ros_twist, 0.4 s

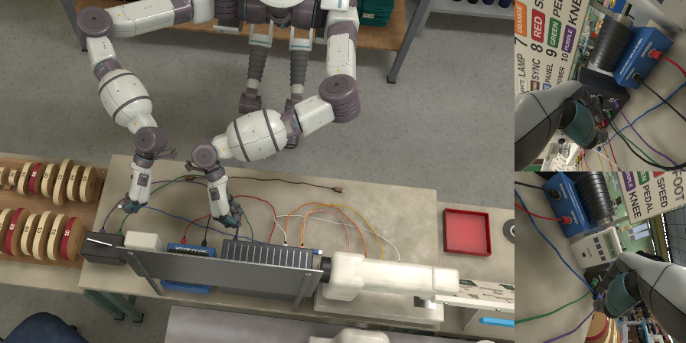R 879 -420 97, 24 -54 -81, 96 23 13, 2, tips 20 42 153, 24 74 155, 9 54 83. L 885 -45 128, 5 58 -81, -99 -5 -10, 7, tips 21 -38 153, 24 -78 155, 9 -54 92. Base. Camera 1466 74 1757, -42 -4 -91, -13 99 1

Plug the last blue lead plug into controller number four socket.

right_twist: {linear: {x: -0.082, y: -0.144, z: 0.115}, angular: {x: 0.01, y: 0.02, z: 0.29}}
right_gripper: {position: 0.000}
right_thumb: {thumb_x: 0.001, thumb_y: 0.010, thumb_z: -0.002}
right_index: {index_x: 0.003, index_y: -0.010, index_z: -0.002}
right_middle: {middle_x: 0.000, middle_y: 0.003, middle_z: -0.007}
left_twist: {linear: {x: 0.011, y: -0.057, z: -0.028}, angular: {x: 0.00, y: 0.00, z: 0.00}}
left_gripper: {position: 0.008}
left_thumb: {thumb_x: 0.000, thumb_y: 0.000, thumb_z: 0.000}
left_index: {index_x: 0.000, index_y: 0.000, index_z: 0.000}
left_middle: {middle_x: 0.000, middle_y: 0.000, middle_z: 0.000}
cmd_vel: {linear: {x: 0.000, y: 0.000}, angular: {z: 0.000}}
